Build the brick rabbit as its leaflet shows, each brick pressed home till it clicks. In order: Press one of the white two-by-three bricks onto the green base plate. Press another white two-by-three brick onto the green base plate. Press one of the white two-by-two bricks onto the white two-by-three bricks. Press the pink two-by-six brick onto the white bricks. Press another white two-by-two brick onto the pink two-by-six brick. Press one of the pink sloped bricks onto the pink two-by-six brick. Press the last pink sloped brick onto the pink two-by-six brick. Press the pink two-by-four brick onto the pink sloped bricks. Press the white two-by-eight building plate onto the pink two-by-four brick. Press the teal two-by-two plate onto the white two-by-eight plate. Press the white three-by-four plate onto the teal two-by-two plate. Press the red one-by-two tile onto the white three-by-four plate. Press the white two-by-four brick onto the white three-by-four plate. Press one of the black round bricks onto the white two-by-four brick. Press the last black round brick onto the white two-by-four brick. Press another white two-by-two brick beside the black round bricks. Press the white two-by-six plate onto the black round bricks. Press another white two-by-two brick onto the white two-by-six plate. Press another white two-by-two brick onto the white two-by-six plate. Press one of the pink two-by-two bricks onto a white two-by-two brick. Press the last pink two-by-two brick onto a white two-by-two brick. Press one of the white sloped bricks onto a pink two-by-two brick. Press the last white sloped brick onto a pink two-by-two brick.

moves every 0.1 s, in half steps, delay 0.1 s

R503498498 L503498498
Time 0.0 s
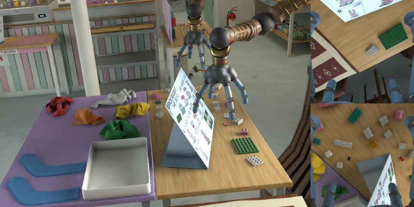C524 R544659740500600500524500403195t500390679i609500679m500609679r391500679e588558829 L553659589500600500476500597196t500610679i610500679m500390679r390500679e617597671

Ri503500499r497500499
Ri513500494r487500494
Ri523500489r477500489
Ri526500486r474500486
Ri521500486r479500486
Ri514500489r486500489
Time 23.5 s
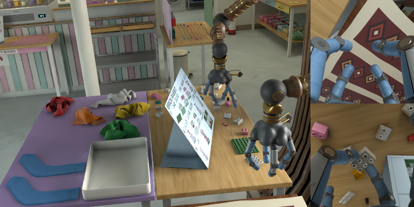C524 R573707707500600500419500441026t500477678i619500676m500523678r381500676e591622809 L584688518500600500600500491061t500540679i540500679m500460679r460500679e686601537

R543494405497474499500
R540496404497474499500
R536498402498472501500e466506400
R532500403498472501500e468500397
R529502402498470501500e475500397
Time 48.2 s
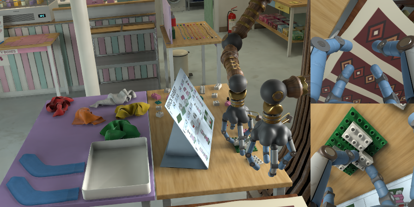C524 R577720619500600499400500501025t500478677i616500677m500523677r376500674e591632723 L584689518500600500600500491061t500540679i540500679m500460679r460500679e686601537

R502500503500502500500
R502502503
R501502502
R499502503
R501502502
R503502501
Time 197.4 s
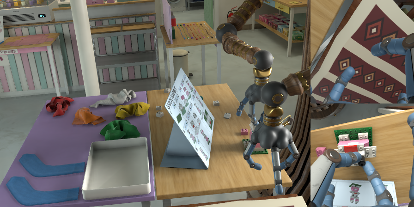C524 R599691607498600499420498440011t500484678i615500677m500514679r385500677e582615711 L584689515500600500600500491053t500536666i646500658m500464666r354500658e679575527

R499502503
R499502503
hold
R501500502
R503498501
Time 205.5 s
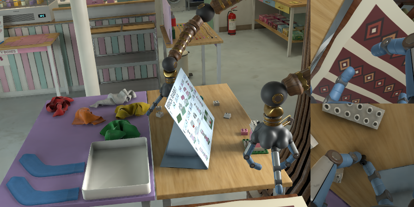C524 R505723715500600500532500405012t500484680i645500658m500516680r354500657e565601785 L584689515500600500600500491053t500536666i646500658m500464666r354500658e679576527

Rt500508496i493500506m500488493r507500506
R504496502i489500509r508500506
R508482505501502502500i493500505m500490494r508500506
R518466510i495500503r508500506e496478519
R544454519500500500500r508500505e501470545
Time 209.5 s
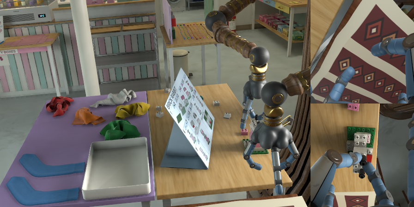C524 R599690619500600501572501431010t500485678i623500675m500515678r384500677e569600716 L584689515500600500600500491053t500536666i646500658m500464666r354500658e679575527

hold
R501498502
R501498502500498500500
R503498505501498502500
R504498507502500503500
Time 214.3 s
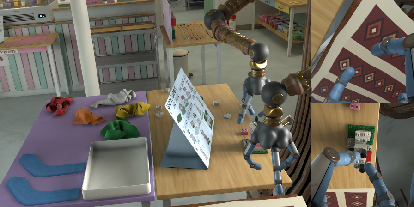C524 R599686619500600500573500432018t500481679i640500663m500519679r356500659e568598717 L584689515500600500600500491053t500536666i646500658m500464666r354500658e679575527

Rt500504500m500495500
Rt500504500m500495500
Rt500504500m500495500
Rt500505500m500495500
Rt500505500m500495500
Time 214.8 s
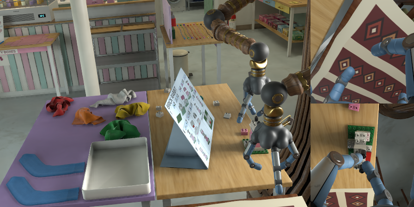C524 R599686619500600500573500431004t500488679i641500662m500512679r354500657e567598718 L584689515500600500600500491053t500536666i646500658m500464666r354500658e679575527

R502500503t500505500m500495500
R502506503t500504498i504500496m500493496r501500501
R501512502t500514491i501500499m500478486r503500503
R501512502t500510494i492500506m500484491r508500506
R502508503t500503499i490500508m500494498r508500506
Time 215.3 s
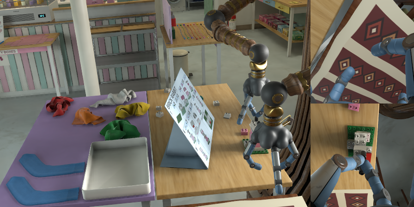C524 R599688619500600500573500431000t500493678i640500663m500507679r356500659e568599718 L584689515500600500600500491053t500536666i646500658m500464666r354500658e679575527

R502506503t500508496i496500503m500488493r508500506
R502506506t500520487i503500498m500471479r506500504
R502506506t500531476i503500498m500458462r506500504
R502508506t500532475i499500501m500457461r507500505
R502506506502500499500i496500503r507500504
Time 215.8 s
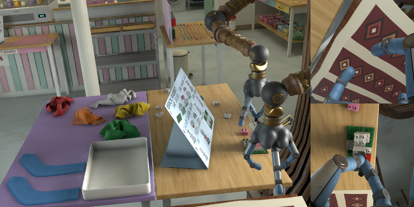C524 R599689620500600500573500431000t500493678i634500667m500506678r367500666e568600718 L584689515500600500600500491053t500536666i646500658m500464666r354500658e679575527

Rr507500504
R501498504i497500502r508500504
R501488504e497488495
R499474503r505500503
R501462502i499500500r504500503
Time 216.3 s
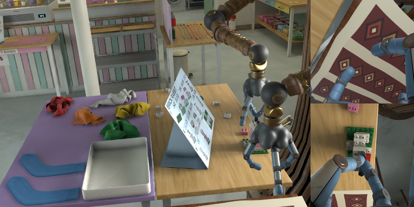C524 R599687620501600500573500431000t500494678i629500671m500506678r378500673e568599718 L584689515500600500600500491053t500536666i646500658m500464666r354500658e679575527

R504466502i499500501r504500502
R504474502i497500501r505500503
R501484502i496500502
hold
Ri495500503
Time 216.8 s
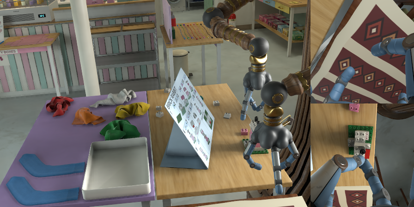C524 R599680620500600500573500431000t500494678i625500673m500506678r384500677e566596718 L584689515500600500600500491053t500536666i646500658m500464666r354500658e679575527

Rt500525481i491500504m500463469r507500503
R502496503t500521484i493500504m500468474r508500503
R502486513498502501500t500508490i503500498m500483484r497500499
R499474527498506501500t500483499i517500490m500516499r483500491
R495474558500510500500t500471501i520500487m500528500r469500482e480492546
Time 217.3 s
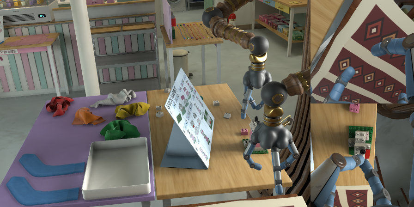C524 R599679622500600500572500430000t500492676i621500675m500506676r386500678e566595719 L584689515500600500600500491053t500536666i646500658m500464666r354500658e679575527

R491482589502516499500t500470503i516500489m500538504r477500486e476498573
R488494606500518500500t500478502i514500489m500527504r484500489e479508592
R488502610500520500500m500514502r491500492e485514601
R486506610502520499500t500496500r494500495e490514602
R484508611502520499500m500501500e496510603
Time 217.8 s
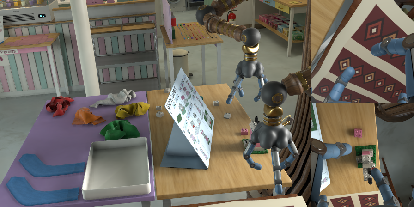C524 R596676647500600499559499420065t500457679i645500659m500542679r357500660e560596742 L584689515500600500600500491053t500536666i646500658m500464666r354500658e679575527

R483508609502520499500t500501500e501508607
R480508609502520499500m500499500e506504608
R478508610503520501500e511500608
R476508609503520501500t500501500e516496609
R472510607502520499500t500501500m500499500e523494609
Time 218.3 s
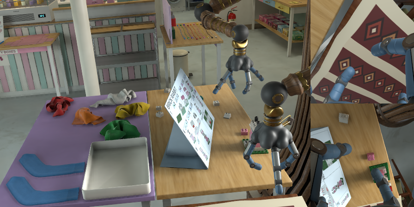C524 R590678677500600499543499410064t500458679i646500658m500542679r354500658e561598774 L584689515500600500600500491053t500536666i646500658m500464666r354500658e679575527

R469510606502520499500e528488608
R466510606502520499500
R462512603502520499500
R456514601503520501500
R452514598503520501500
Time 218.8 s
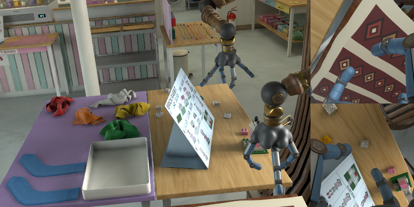C524 R580681705500600499524499403062t500459678i646500658m500541679r354500658e571595806 L584689515500600500600500491053t500536666i646500658m500464666r354500658e679576527

R450518595500518500500
R446520593500518500500e544478571
R442522590500518500500e540478558
R438522588501518502500
R437524586501518502500
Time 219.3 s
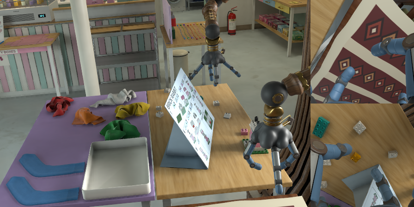C524 R565687731501600499507499400062t500459678i646500658m500541679r354500658e584589829 L584689515500600500600500491053t500536666i646500658m500464666r354500658e679576527

R436526585500518500500
R434526581500518500500
R431526581501518502500
R430526579501518502500e514496515
R432526578501516502500e508496509
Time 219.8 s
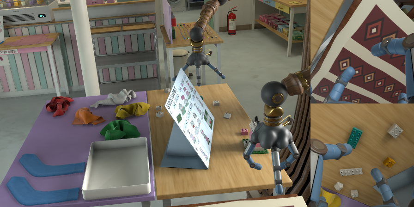C524 R548694752501600499491499400062t500459678i646500658m500541679r354500658e594588839 L584689515500600500600500491053t500536666i646500658m500464666r354500658e679576527

R430526579501516502500e509502506
R430526579499518503500e506508501
R430526579501518502500
R429526578501516502500
R429526578501516502500
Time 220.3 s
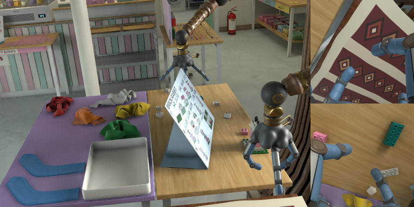C524 R525702775501600499473500404062t500459678i646500658m500541679r354500658e596588840 L584689515500600500600500491053t500536666i646500658m500464666r354500658e679576527

R429526578501516502500
R431528574499516503500e480514477
R434528571499516503500e477514472
R444526560502512503500e478516469
R459524546502510503500e479518471
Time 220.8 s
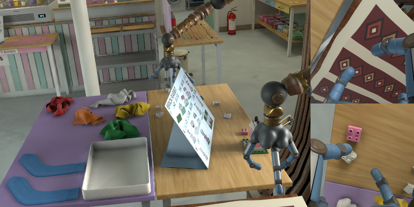C524 R506710796501600499459499409062t500459678i646500658m500541679r354500658e592593835 L584689515500600500600500491053t500536666i646500658m500464666r354500658e679576527

R475522528501506502500
R487514516
R495508508
R501502502501502502500
hold
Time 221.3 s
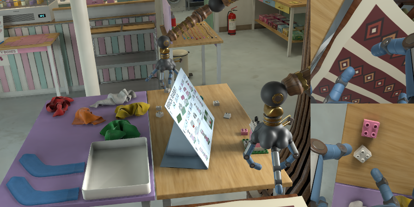C524 R501715802500600499456500410062t500459678i646500658m500541679r354500658e589596830 L584689515500600500600500491053t500536666i646500658m500464666r354500658e679576527

hold
R498512501501498502500t500502500m500497500
R496524501t500504500m500495500
R499530498500498500500t500504500m500495500
R501528502t500504500m500495500
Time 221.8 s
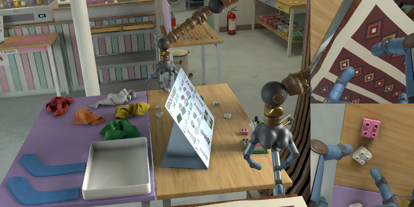C524 R500718801500600500456500410056t500462678i646500658m500538679r354500658e589598828 L584689515500600500600500491053t500536666i646500658m500464666r354500658e679576527

R501522502t500504500m500495500
R503514501t500504501m500495500
R503506501t500504501m500495500
Rt500505500m500494500
Rt500506500m500494500
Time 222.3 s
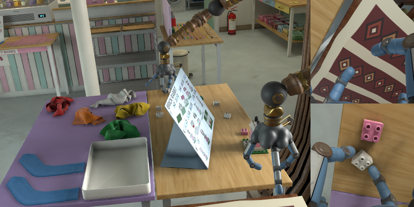C524 R500723801500600500456500410043t500468679i646500658m500531679r354500658e588601825 L584689515500600500600500491053t500536666i646500658m500464666r354500658e679576527

Rt500506500m500494500
Rt500505500m500494500
Rt500506500m500494500
Rt500506500m500494500
Rt500504498i499500501m500494497
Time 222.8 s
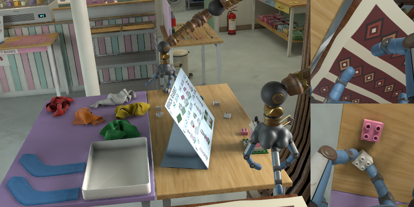C524 R500723801500600500456500410028t500476680i646500658m500524680r354500658e588601825 L584689515500600500600500491053t500536666i646500658m500464666r354500658e679576527

Rt500508495i494500505m500487493r504500503
Rt500512492i492500506m500481488r508500507
R503496501i492500506
R508480495500502500500t500513493i492500506m500481490r508500506
R520466482500506500500i492500505r508500506e503478519
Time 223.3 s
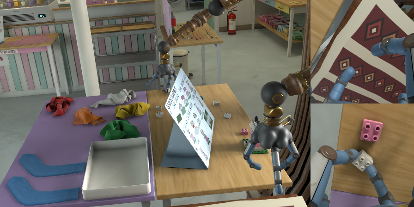C524 R500722801500600500456500410026t500476679i637500664m500522679r361500664e588601826 L584689515500600500600500491053t500536666i646500658m500464666r354500658e679576527

R538460459500510500500i492500505m500482491r508500506e510474527
R554460436500512500500i492500505r508500505e515482526
R562464423499514498500i492500505r506500504e516488521
R566470419499516498500i492500505r503500502e510496512
R567474416499518498500i492500504r504500502e510500508
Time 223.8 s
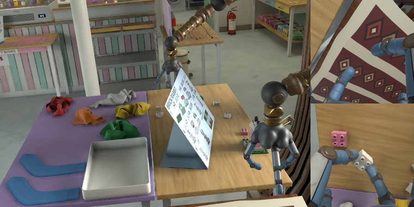C524 R513712785499600501446500416026t500477679i625500672m500522679r372500672e593595834 L584689515500600500600500491053t500536666i646500658m500464666r354500658e679576527

R567476416499518498500i492500504r503500501e506506501
R567476416499516498500e502510496
R564478415499516498500r504500502e499514491
R564478415499516498500i498500501r506500503e494514487
R563478414499516498500e491518482
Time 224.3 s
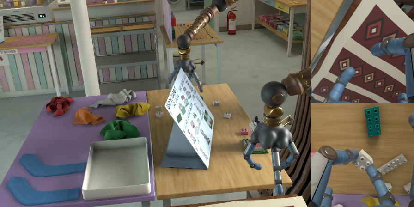C524 R529706764499600501434500425026t500477679i617500676m500522679r376500673e595597835 L584689515500600500600500491053t500536666i646500658m500464666r354500658e679576527

R562476412499516498500e489522476
R560476413499516498500r503500501e486524471
R560476413499516498500e483526466
R558478410499516498500e480530458
R555476409500518500500e477532450
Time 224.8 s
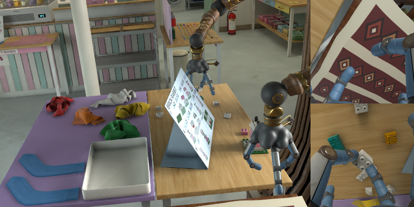C524 R547699736500600500422500438026t500477679i616500677m500522679r383500677e592603828 L584689515500600500600500491053t500536666i646500658m500464666r354500658e679576527

R552478408500518500500e476534444
R550478408499516498500e474534438
R548478404500516500500e472534432
R546480403498516501500e473536422
R542482403498516501500e474534417
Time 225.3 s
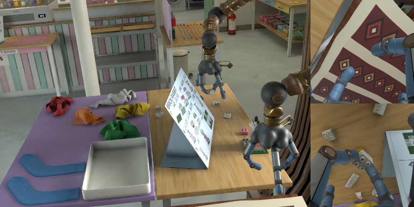C524 R559693712500600501413500451026t500477679i616500677m500522679r384500677e585612812 L584689515500600500600500491053t500536666i646500658m500464666r354500658e679576527

R536482402500516500500e474532409
R537484399499516498500e475530404
R533486397497516499500e479526402
R531486398498516501500e482520399
R531486398498516501500e487516396
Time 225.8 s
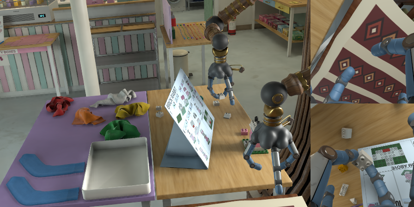C524 R570688681500600501406501467026t500477679i616500677m500522679r384500677e578620787 L584689515500600500600500491053t500536666i646500658m500464666r354500658e679576527

R530488397498516501500e489514395
R530488397498516501500e492510393
R529488398498516501500e496504395
R531488398497516502500e499498396
R534488399497516502500e503496398
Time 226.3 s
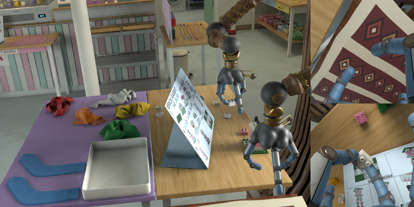C524 R578685651501600501402501483026t500477679i616500677m500522679r384500677e576623758 L584689515500600500600500491053t500536666i646500658m500464666r354500658e679575527

R538488401498516501500e507492397
R541492402498516501500e513488399
R542496403497516502500e518488403
R540504412497514502500e521490412
R532516432497512502500e523496433
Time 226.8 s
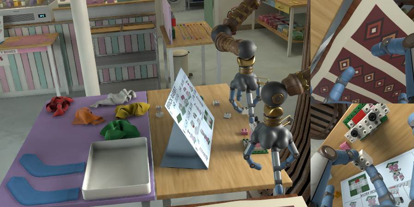C524 R588684623500600501400500498026t500477679i616500677m500522679r384500677e578621729 L584689515500600500600500491053t500536666i646500658m500464666r354500658e679575527

R523524454496508501500e520500454
R512524478496504501500
R504518495
R501510502
hold
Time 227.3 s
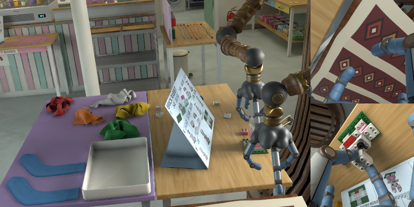C524 R593690614500600500400500504026t500477679i616500677m500522679r384500677e583621718 L584689515500600500600500491053t500536666i646500658m500464666r354500658e679575527

hold
hold
R503500505498500501500
R507504507497498502500
R513504506
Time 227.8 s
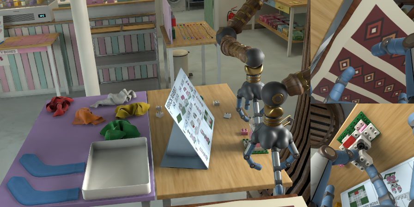C524 R593690614500600499400500504026t500477679i616500677m500522679r384500677e583622719 L584689515500600500600500491053t500536666i646500658m500464666r354500658e679575527

R519502504
R518502502
R514502500
R510502501
R507502503
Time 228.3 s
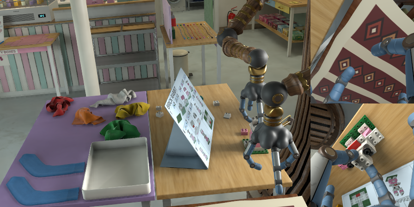C524 R597692614499600498400499503026t500477679i616500677m500522679r384500677e584624719 L584689515500600500600500491053t500536666i646500658m500464666r354500658e679575527

hold
R502502503
hold
R501502502
hold
